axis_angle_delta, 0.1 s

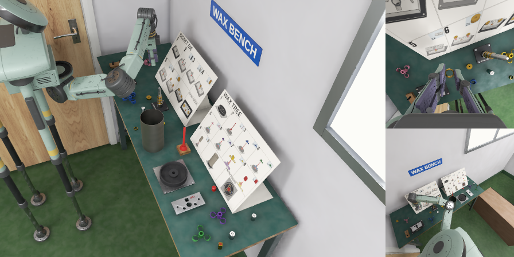R 678 32 180, 9 -2 -100, -32 -95 -1, 20. Base. Camera 288 -1300 1163, 30 62 -73, 92 -38 5

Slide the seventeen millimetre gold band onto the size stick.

position: -0.6 -5.2 0.0; rotation: -0.05 0.02 1.00 9.0; gripper: 0.0
base: 0.0 0.0 0.0
